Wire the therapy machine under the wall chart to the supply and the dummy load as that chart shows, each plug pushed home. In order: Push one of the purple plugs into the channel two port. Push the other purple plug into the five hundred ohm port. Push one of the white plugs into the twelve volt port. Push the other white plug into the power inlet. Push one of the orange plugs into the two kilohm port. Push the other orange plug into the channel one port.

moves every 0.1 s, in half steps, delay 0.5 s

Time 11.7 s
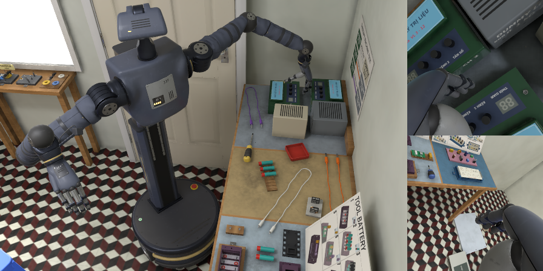C543 R383732431500600500558500419096t515488623i521606624m504606625r487607622l472604602e323737487 L600797645444582511419443515096t515512623i521394624m504394625r487393622l472396602e537707656

L472504512
L466500513
L454500518e468490531
L441502527i500505502m500506501e462484533
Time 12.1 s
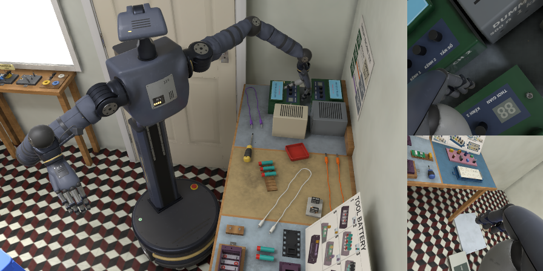C543 R384732431500600500558500419096t515488623i521606624m504606625r487607622l472604602e323737487 L599808645444582511420442516096t515512623i521394624m504394625r487393622l472396602e541710652

L428502533i500510504m500511503r500507502e464478529
R492500503 L417502541i499514506m500515504r500510503e463476527
R492500503 L417502541i499516506m499517504r500511504e464484526
L422502537i499518507m499518504r500512504
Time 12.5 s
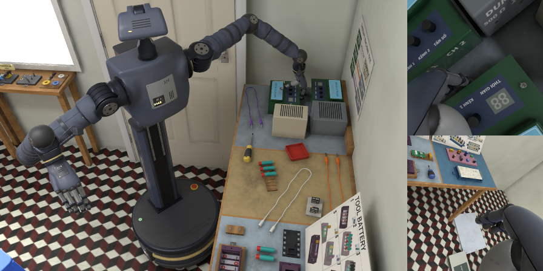C543 R384732431500600500558500419096t515488623i521606624m504606625r487607622l472604602e323737487 L595809647446583511418445516096t515512623i521388622m504387623r487389620l472396602e539708654

L436502530i499517506m499517503r500509503
R493500500 L449500521i500516505r500506502
L458500516i500516505m500514502r500505501
L471500510i500515504r500502500
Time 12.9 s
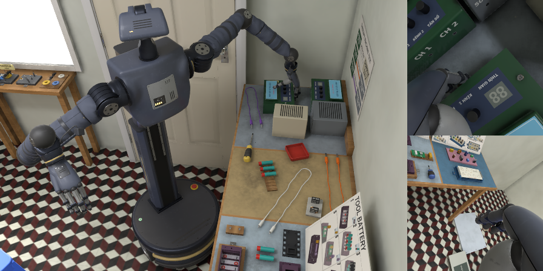C543 R384732431499600500558500419096t515488623i521606624m504606625r487607622l472604602e323737487 L585809651447584511418446517096t515512623i522385620m504385623r488388620l472395602e531705661

L495498503r500496499
L514494496r500494498
L522478493i500511503m501506501
L519458492i500506502m501500500
